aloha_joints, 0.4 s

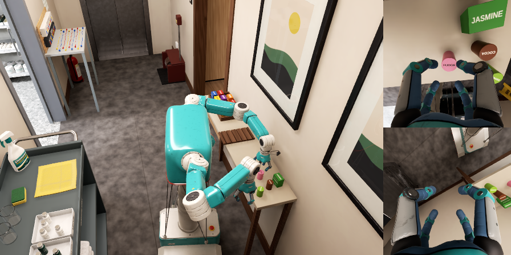R joints 79 116 -56 133 121 -95 15, 263 -411 1129, 0 -1 -100, 91 41 0, 59, tips 0 -36 123, 36 0 123, 0 36 123, -36 0 123. L joints 91 8 -74 66 -92 88 36, 447 -76 957, -1 -1 -100, 77 -64 0, 50, tips 0 32 123, 32 0 123, 0 -32 123, -32 0 123. Torso joints 459. Base. Camera -21 -1240 2276, 3 76 -65, 100 -4 -1
[1.589, 0.137, -1.283, 1.158, -1.607, 1.538, 0.624, 0.40, 0.000, 0.032, 0.123, 0.032, 0.000, 0.123, 0.000, -0.032, 0.123, -0.032, 0.000, 0.123, 1.385, 2.031, -0.970, 2.313, 2.104, -1.653, 0.258, 0.47, 0.000, -0.036, 0.123, 0.036, 0.000, 0.123, 0.000, 0.036, 0.123, -0.036, 0.000, 0.123, 0.459, 0.000, 0.000, 0.000]

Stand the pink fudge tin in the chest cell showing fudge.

[1.581, 0.118, -1.292, 1.131, -1.618, 1.520, 0.613, 0.40, 0.000, 0.032, 0.123, 0.032, 0.000, 0.123, 0.000, -0.032, 0.123, -0.031, 0.000, 0.123, 1.385, 2.031, -0.970, 2.313, 2.105, -1.653, 0.258, 0.47, 0.000, -0.036, 0.122, 0.037, 0.000, 0.123, 0.000, 0.037, 0.123, -0.037, 0.000, 0.123, 0.459, 0.000, 0.000, 0.000]
